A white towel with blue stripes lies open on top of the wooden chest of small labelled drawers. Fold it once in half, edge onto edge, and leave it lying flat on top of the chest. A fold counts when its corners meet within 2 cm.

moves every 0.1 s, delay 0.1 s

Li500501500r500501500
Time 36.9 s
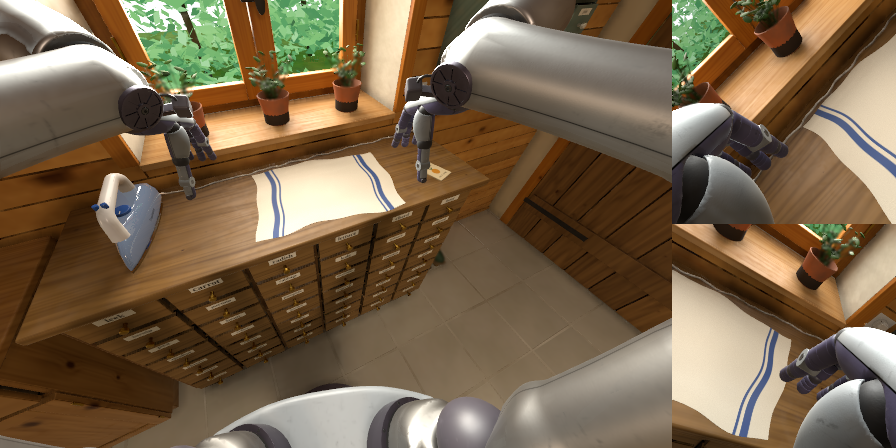C548 R537569358499600501487499599106t516488636i528615637m505616638r482616634 L432574351500600500513500401105t517512636i528385637m506384638r482384634

R503505503501498500500t500506501i499494501m500494500r501494500 L504504499500499500500t500494501i499506501m500506500r501506500
R508514507501495501500t500511501i499489501m500488500r501488500 L511511498500498500500t500489501i499511501m500512500r501512500
R514524512502491501500t500511501i499487500m500488500r501488500 L520520496500496500500t500488501i499513500m500512500r501512500
R518532517503487501500t500512500i499490500m500488500r501489500 L526527495500495500500t500488500i499511500m500512500r501512500
R521536519503485501500t500511500i499490500m500488500r501489500 L529531495500494500500t500489500i499510500m500512500r501512500
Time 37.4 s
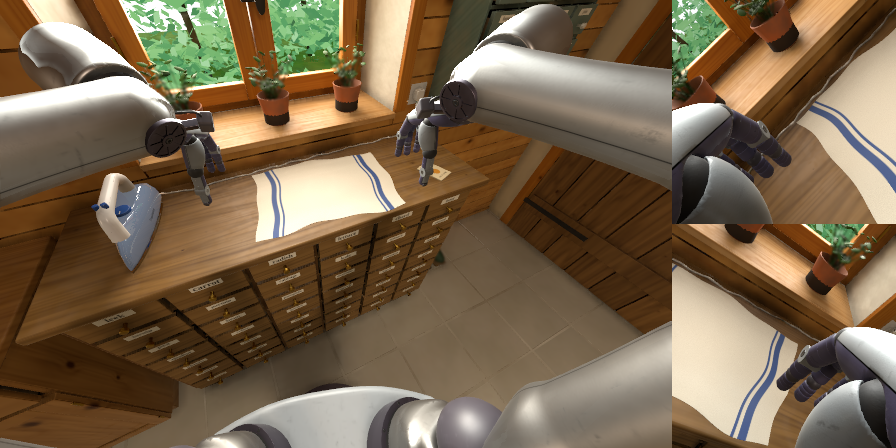C548 R542579364498600503474496596084t517501637i527601638m506602638r484603634 L440582350500600500518500402083t517499637i527400638m505398638r484398634

R520537519504485502500t500511500i499489500m500488500r501489500 L528532496500494500500t500489500i499512500m500512500r501512500
R519539520504485502500t500501500i500501500m500500499r500495500 L528534497500494500500t500489500i499511500m500512500r501512500
R518538520504486501500t500510500i500496500m500498500r500495500 L526534498500494499500t500495500i500505500m500502500r500505500
R515537519504486501500t500501500i500498500m500497500r500498500 L522534500500494499500t500491499i500503499m500503499r500504500
R511534517504487501500t500503499i500497499r500497500 L517532502500495499500t500500499i500503500m500503500r500503500
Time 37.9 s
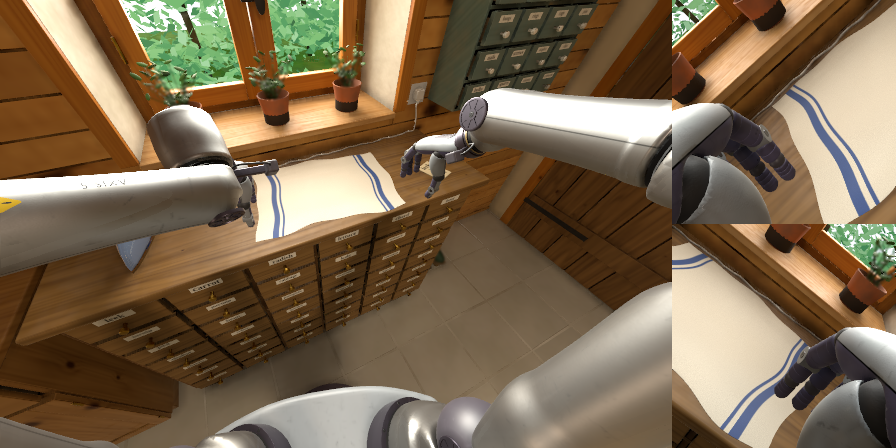C548 R552599375493599509449489585063t517513637i526593638m506593638r485592634 L454600348500600500529500404057t517485637i526412638m506410638r485412634

R507529515503489501500t500501500i500497500m500496500r500498500 L511528505500496500500t500497500i500504500m500505500
R503523511502491500500t500510499i500495499 L505523505500496500500t500490499i499507499
R500515507501495500500t501522497i499488499m500494499 L502514504t501477496i499513498m500506498
Rt500503500i500498500m500498500 L500505502t500498500i500502500m500502500
Rt500492500i500503500m500501500 Lt500509501i500495501m500499500
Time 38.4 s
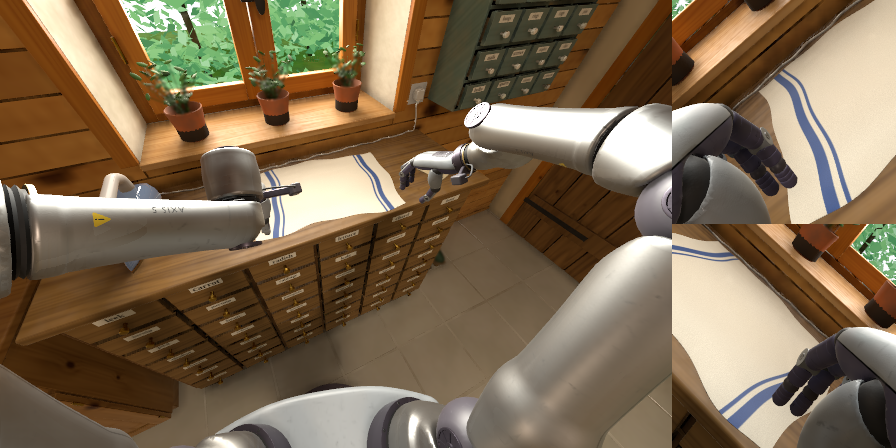C548 R553610380491599511438486578041t517527635i525583637m505586637r485590634 L457610350500600500534500406032t517469635i525423637m505418637r485414634

Rt499487502 Lt499513502
hold
R499504502501499501500t500497500 L499502503
R496512506503499503500 L496508510
R494520510506500504500 L494513517
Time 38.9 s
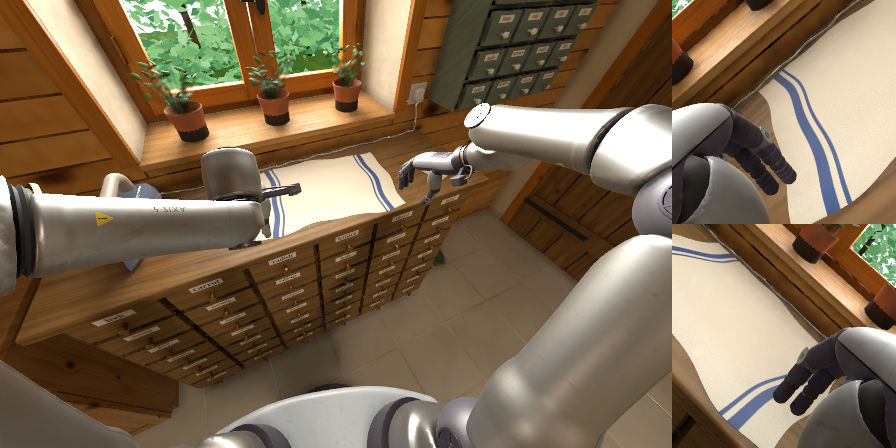C548 R553611381490599512438484577059t516514637i526589638m505589638r485590634 L457611351500600500534500406049t516481637i525416638m506415637r485414634

R494523511507501505500 L493516518
R494525510507500506500 L494519517
R494527508507500506500 L494521516
R496526507507500506500 L495521513
R497523505506500505500 L497520509
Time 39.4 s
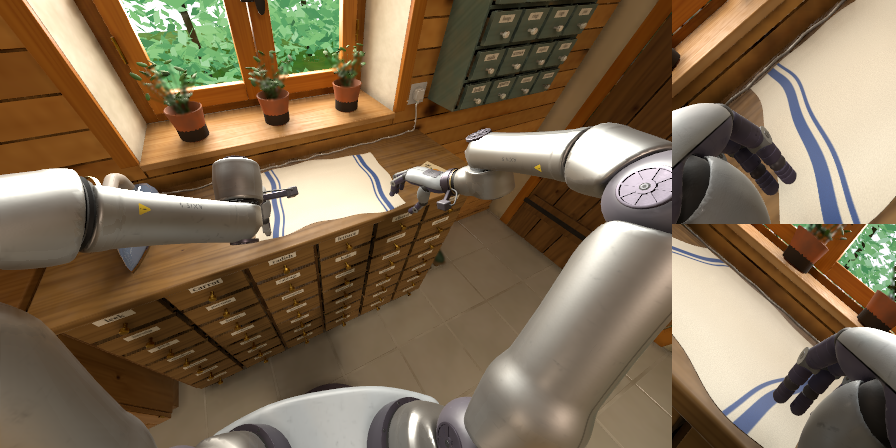C548 R549625387479594525441467574059t516514637i526589638m505589638r485590634 L453622361500600500534500406049t516481637i525416638m506415637r485414634

R499519503506500504500 L499518505
R499515501505499504500 L499514502
R500510501 L499509501
R500505500501500501500
Ri500499501
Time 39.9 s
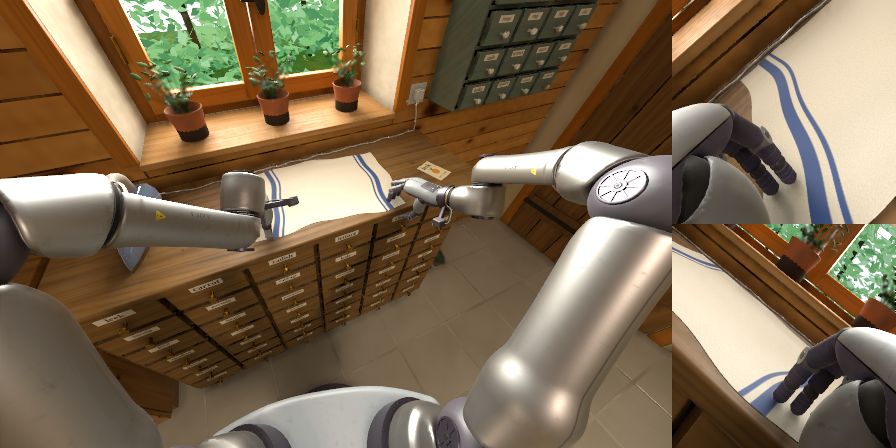C548 R548631388474591532443458571059t516514637i526589637m506589637r485590634 L452628363500600500534500406049t516481637i525416638m506415637r485414634

Rm500500501 Lm500500501
Li500499500
R499503499t500505500i500495500m500496500r500495500 L500502500t500495500i500505500m500504501r500505500
R499501496m500495500 L500503500m500504500
R498500494t500505500r500495500 Lm500505500r500505500
R497500494t500504500i500495500m500495500r500495500 Lt500496500i500505500m500505500r500506500
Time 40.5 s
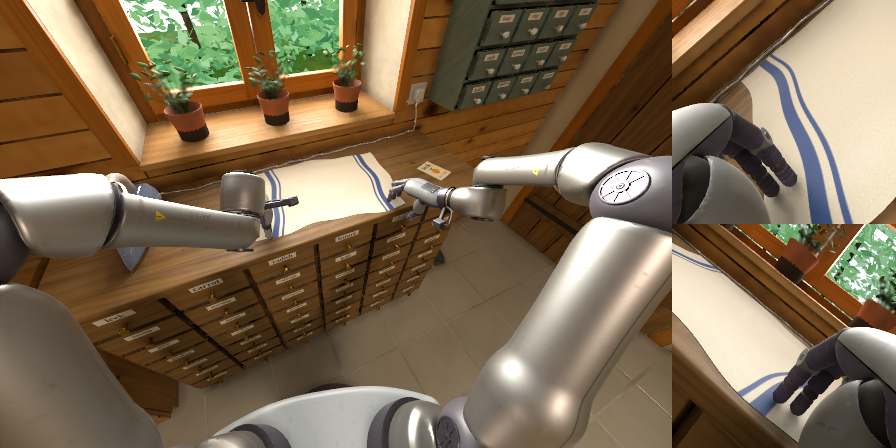C548 R548631387474591533443458571054t517517637i526588638m505588638r485586634 L452628363500600501534501406042t516478637i525420638m505418638r486419634

R497500495t500504500i500495500m500495500r500495500 Lr500506500
R498500495i500495500m500495500r500494500 Lt500496500i500505500m500504500r500506500
R498500495t500503500i499494500m500495500r501494500 Lt500496500i500505500m500504500r501506500
R497500495t500503500i499494500m500495500r501494500 Lt500496500i500505500m500504500r500506500
R497500495t500503500i499494500m500495500r501494500 Lt500495500i499505500m500504500r500506500
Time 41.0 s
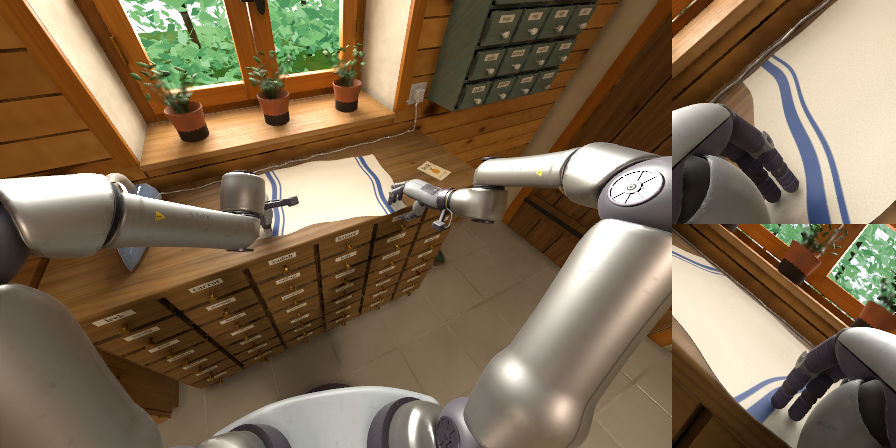C548 R547631385474591532443459571044t517522637i525583638m505583638r486578634 L452628363500600501534501406034t516475637i525425638m506423637r486427634

R497500495t500503501i499493500m500495500r501494500 Lt500495500i499506500m500504500r501506500
R498500495t500504500i499493499m500494499r501494500 Lt500495500i499506500m500504501r500506500
R498500496t500504500i499492499m500494500r501494500 Lt500495500i499506500m500504501r501506500
R499500496t500505500i499492500m500495500r501494500 Lt500495500i499507499m500505500r501506500
R499500496t500505500i499494500m500495500r501494500 L500502499t500495500i499507500m500505500r501506500
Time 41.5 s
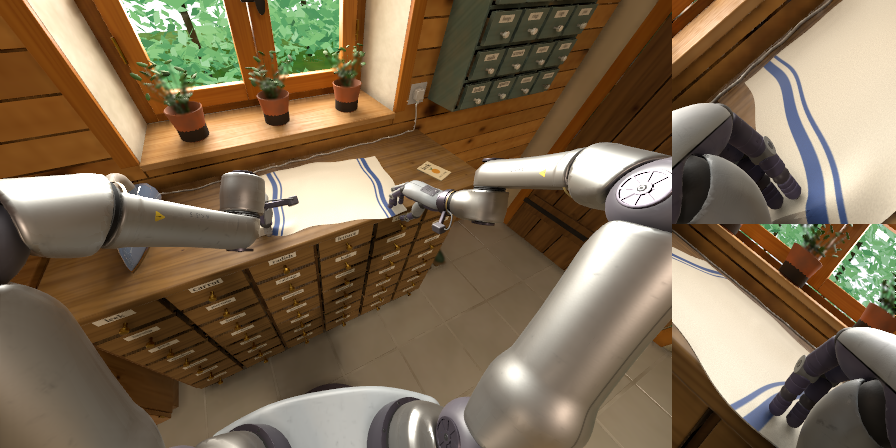C548 R546630382474591532443459571031t517527637i525575638m505575638r487568634 L452628363500600501534501406019t517467637i524432639m506430638r487437634

R500500496t500505500i499493500m500494500r501494500 Lt500495500i499507500m500505500r501506500
R500500496t500505500i500497499m500494500r501494500 L501501499t500495500i499506500m500505500r501506500
R499499497t499505500m500494500r501494500 Lt500495500i499508499m500505500r500505500
R499499499t499505500m500494499r501494500 L500500499t500494500i499508499m500505500
R499498500t500505500m500493499r501494499 Lt500493499i499508498m500505500
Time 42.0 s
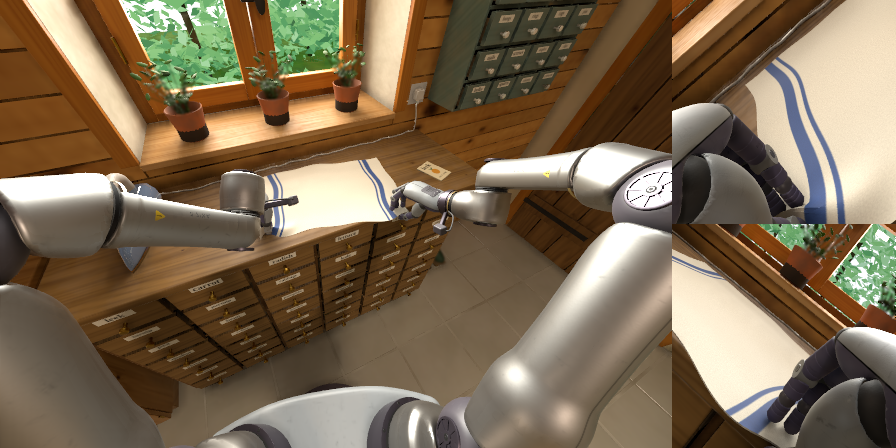C548 R546629381474591532443459571019t517534637i524570638m505569639r488559634 L452628363500600500534500406007t517462637i523439639m505438638r488445634

R498498501t500505500m500494499 Lt500492499i500502499m500505500
R498498502t500505500m500495500 Lt500497499m500505500
Rt500505500m500495500 Lm500505500r500501499
Rt500505500m500495500r500499500 Lt500492498i499506498m500502499
Rt500505500m500495500 Lt502478493i499514495m500505497
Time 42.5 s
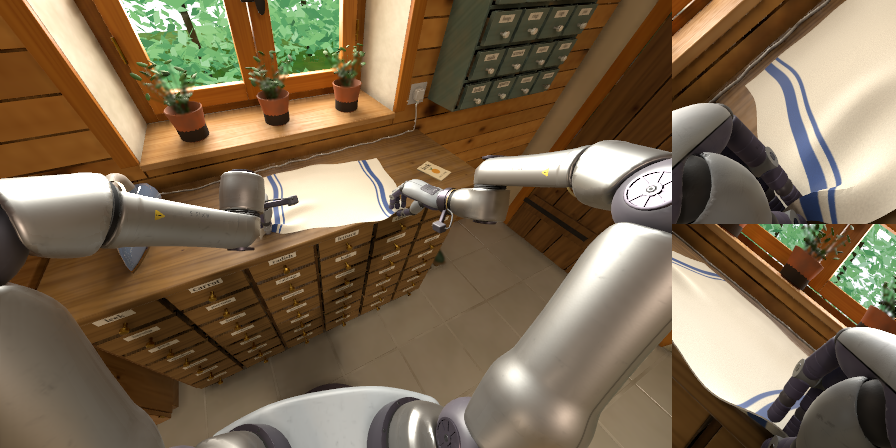C548 R546628381474591532443459571006t517542637i524570638m505560638r488553633 L452628363500600500534500406000t517460637i523441639m505445639r488447634

Rt500506500m500494500 Lt504466485i498521491m500508494
Rt500506499m500494499 Lt505462481i498524489m500511493
Rt500508498i500497499m500496498r500505500 Li498524489
Rt502521492i499489497m500492496r500504500
Rt504533484i499482494m500488493
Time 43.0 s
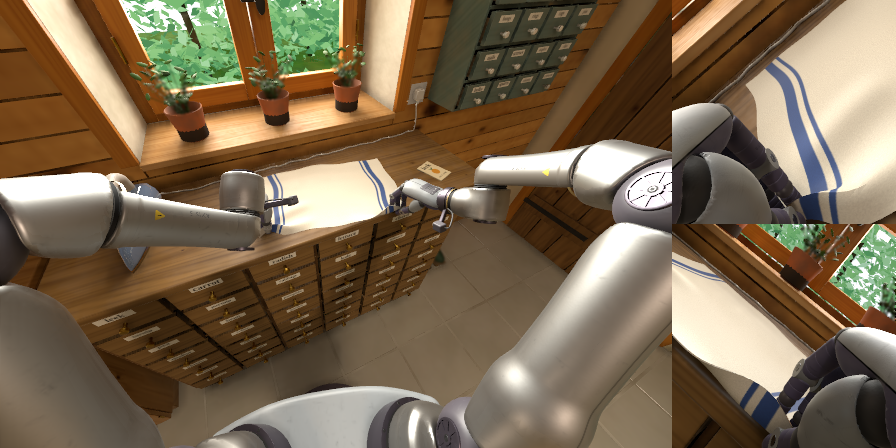C548 R546628381474591532443459571002t517545638i524568637m505558639r488555634 L452628363500600500534500406000t517457637i523442639m505443638r488447633

Rt504538480i499482493m500485492 Lt505463481
hold
Rt504536481
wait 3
R500500500 L500499500
R500497500 L500496500
R501493500 L500492500
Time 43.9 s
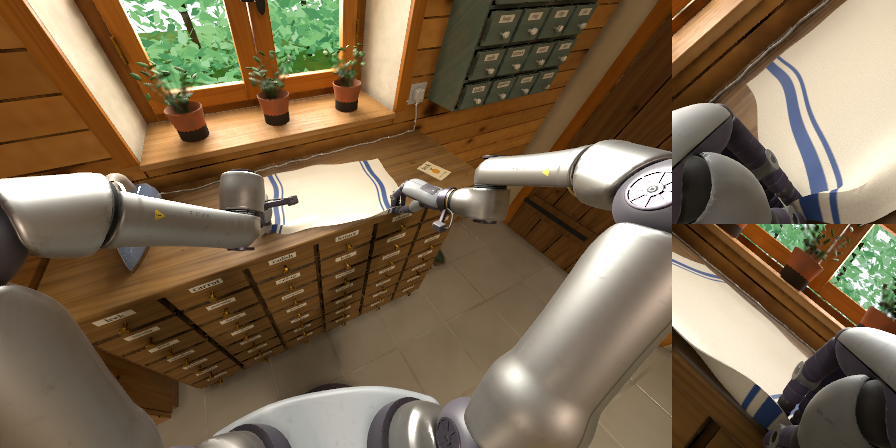C548 R545628381474591532443459571000t517548637i524564636m505560640r488557634 L452628363500600500534500406000t517457637i523442639m505443638r488447633

R501490500 L500489500
R500485500 L500485500
R499482500 L500482500
R500488500 L500488500
hold
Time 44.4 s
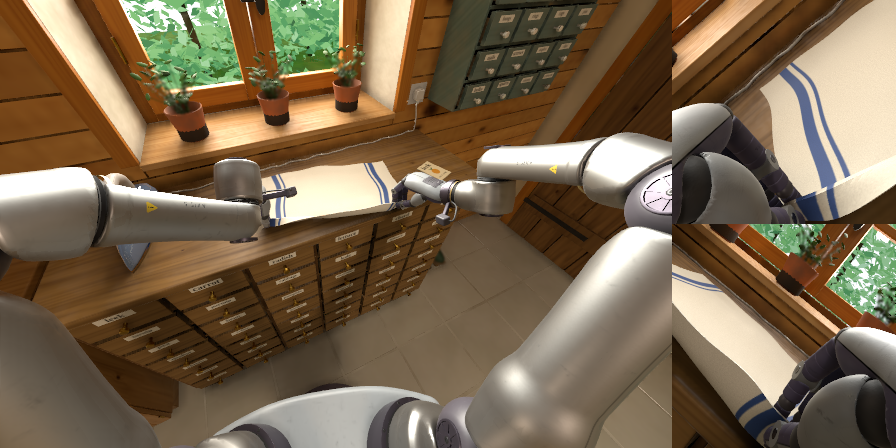C548 R546620381474591532443459571000t519550636i524564636m506556638r488557634 L452620363500600500534500406000t516456637i523442639m505443638r488447633

hold
hold
R500500500
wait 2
R500492500499501500500 L500493500
R500483500499501499500 L500484499500499500500
R499473500498502498500 L501474498
